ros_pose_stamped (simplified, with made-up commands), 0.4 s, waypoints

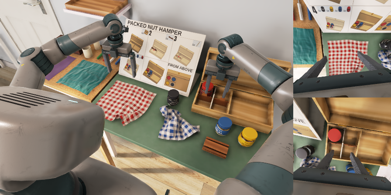R 702 -236 896, 1 -1 -100, -8 -100 0, 68. L 683 235 927, 0 0 -100, 0 -100 0, 128. Base. Camera 28 -169 1569, 61 26 -75, 33 -94 -5
right_pose: {position: {x: 0.7016, y: -0.2359, z: 0.8959}, orientation: {x: 0.999, y: -0.038, z: 0.007, w: 0.002}}
right_gripper: {position: 0.0679}
left_pose: {position: {x: 0.6832, y: 0.2352, z: 0.9268}, orientation: {x: 1.000, y: 0.000, z: -0.001, w: 0.000}}
left_gripper: {position: 0.1280}
base: {forward: 0.0000, left: 0.0000, turn_left: 0.000}

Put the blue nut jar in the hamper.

right_pose: {position: {x: 0.5752, y: -0.3014, z: 0.8942}, orientation: {x: 0.999, y: -0.038, z: 0.001, w: 0.001}}
left_pose: {position: {x: 0.6831, y: 0.2348, z: 0.9269}, orientation: {x: 1.000, y: 0.000, z: -0.001, w: 0.000}}
